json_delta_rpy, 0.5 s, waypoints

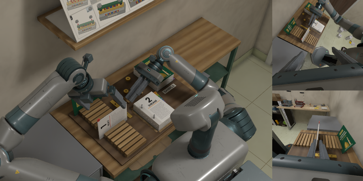R 567 -168 139, -9 86 -50, 100 6 -8, 13. L 415 85 419, -4 -45 -89, -74 -59 33, 128. Base. Camera -319 632 1512, 49 -46 -74, -65 -76 5

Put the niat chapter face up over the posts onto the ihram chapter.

{"right": {"position": {"x": -6.7, "y": 43.7, "z": -25.8}, "rotation": {"roll": 0.0, "pitch": -0.4, "yaw": 0.0}}, "left": {"position": {"x": 0.4, "y": 0.5, "z": -0.2}, "rotation": {"roll": 0.0, "pitch": 0.1, "yaw": 0.0}}}
